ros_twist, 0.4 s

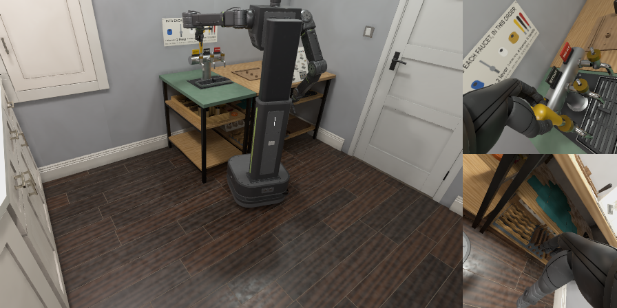R 163 -299 660, -7 -19 -98, 99 13 -10, 81, tips 13 -10 103, 18 89 104, 3 90 105, -10 90 102, -24 88 86. L 575 349 1082, -2 1 -100, -99 13 3, 22, tips 13 -21 104, 20 -55 105, 5 -56 105, -8 -34 53, -18 -33 48. Base. Camera -1615 747 1515, 80 -25 -55, -27 -96 5

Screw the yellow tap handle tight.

right_twist: {linear: {x: 0.000, y: 0.000, z: 0.000}, angular: {x: 0.00, y: 0.00, z: 0.00}}
right_gripper: {position: 0.081}
right_thumb: {thumb_x: 0.000, thumb_y: 0.000, thumb_z: 0.000}
right_index: {index_x: 0.000, index_y: 0.000, index_z: 0.000}
right_middle: {middle_x: 0.000, middle_y: 0.000, middle_z: 0.000}
right_ring: {ring_x: 0.000, ring_y: 0.000, ring_z: 0.000}
right_little: {little_x: 0.000, little_y: 0.000, little_z: 0.000}
left_twist: {linear: {x: 0.001, y: 0.002, z: -0.001}, angular: {x: -0.03, y: -0.01, z: -1.99}}
left_gripper: {position: 0.007}
left_thumb: {thumb_x: 0.000, thumb_y: 0.000, thumb_z: 0.000}
left_index: {index_x: 0.000, index_y: 0.000, index_z: 0.000}
left_middle: {middle_x: 0.000, middle_y: 0.000, middle_z: 0.000}
left_ring: {ring_x: 0.000, ring_y: 0.000, ring_z: -0.007}
left_little: {little_x: 0.001, little_y: 0.000, little_z: -0.007}
cmd_vel: {linear: {x: 0.000, y: 0.000}, angular: {z: 0.000}}
